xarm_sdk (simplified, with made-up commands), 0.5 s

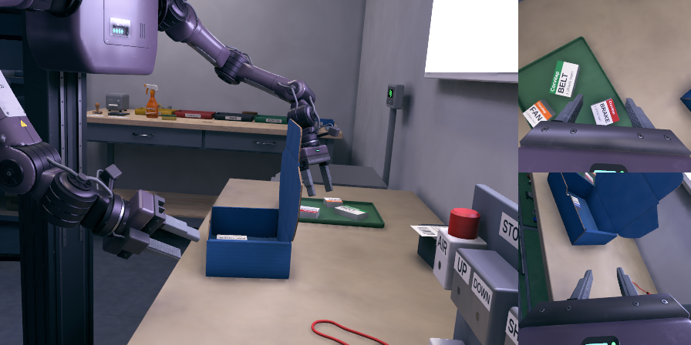R 503 -288 110, 48 76 -45, 67 2 74, 44. L 521 348 89, 38 -8 -92, -22 -97 0, 78. Base. Camera 975 -979 408, -43 88 -20, 89 45 6
right.set_servo_cartesian([503.0, -288.3, 109.6, 121.3, -29.8, 131.0])
right.set_gripper_position(341)
left.set_servo_cartesian([521.4, 348.1, 88.5, -179.8, -22.7, -13.0])
left.set_gripper_position(602)
base.move(0.0, 0.0, 0.0)

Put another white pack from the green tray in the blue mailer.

right.set_servo_cartesian([503.2, -288.1, 109.5, 121.3, -29.8, 131.1])
left.set_servo_cartesian([580.9, 429.5, 77.6, -179.9, -20.0, -19.6])
base.move(0.0, -0.1, 0.0)
